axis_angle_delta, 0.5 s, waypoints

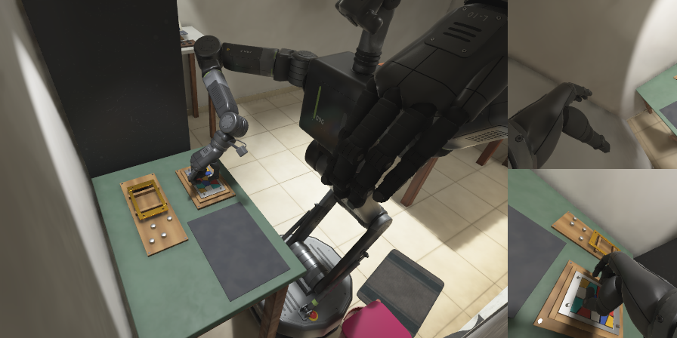R 409 -170 50, 3 -1 -100, 100 -6 3, 12, tips 18 28 107, 18 66 108, 6 44 72, -10 42 62, -22 40 56. L 455 400 578, 0 0 -100, -100 0 0, 96, tips 15 12 123, 21 -106 124, 4 -106 125, -13 -107 122, -28 -104 102. Base. Camera 689 528 756, -43 -63 -65, -85 52 6

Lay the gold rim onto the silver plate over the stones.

right position: 5.7 3.5 -0.1; rotation: 0.11 0.03 0.99 3.2; gripper: 1.2; thumb: 0.0 -0.1 0.0; index: -0.1 0.0 0.0; middle: 0.0 0.0 0.1; ring: 0.0 -0.1 0.3; little: 0.0 0.0 0.4
left position: 0.2 0.1 -0.1; rotation: -0.80 0.59 -0.05 0.1
base: 0.0 0.0 0.0
